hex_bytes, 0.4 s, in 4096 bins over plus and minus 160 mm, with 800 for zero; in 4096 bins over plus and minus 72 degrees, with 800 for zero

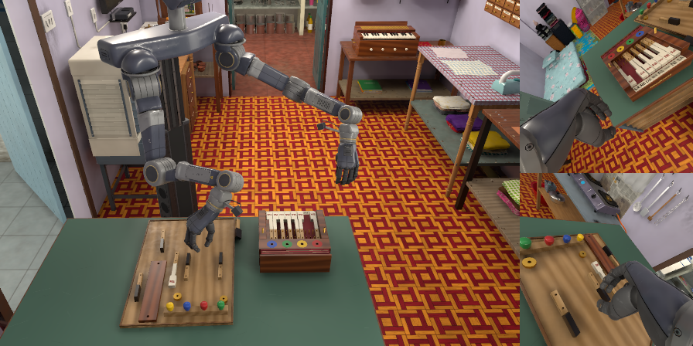R -192 965 994, -3 100 -3, -86 -4 -51, 20, tips 15 29 124, 24 64 125, 6 64 125, -10 41 66, -21 39 60. L 292 899 1282, -7 99 12, 3 -12 99, 20, tips 15 -29 124, 21 -64 125, 4 -64 126, -12 -65 122, -28 -67 109. Base. Camera 1890, 0 56 83, 100 0 0

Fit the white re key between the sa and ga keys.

771AD79417DE7D0A5ACB28008008008008008008008008008008008008008008008027FD800800800800CB7800800800800800800800800800800800800800800800800800800
